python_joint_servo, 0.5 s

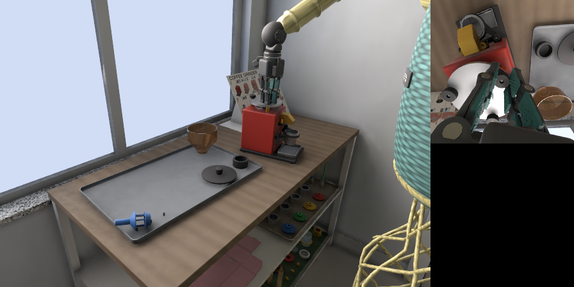R joints 145 63 11 123 -83 -57 -99, 562 -440 1024, 0 0 -100, 64 77 0, 20. Torso joints 789. Base. Camera 301 628 1327, 38 -83 -42, -91 -42 1
arm.servo_j([2.538, 1.095, 0.198, 2.143, -1.456, -0.991, -1.724])
arm.gripper.move(0.020)
torso.move(0.789)
base.move(0.000, 0.000, 0.000)

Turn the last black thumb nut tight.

arm.servo_j([2.553, 1.062, 0.166, 2.145, -1.443, -0.952, -1.070])
arm.gripper.move(0.010)
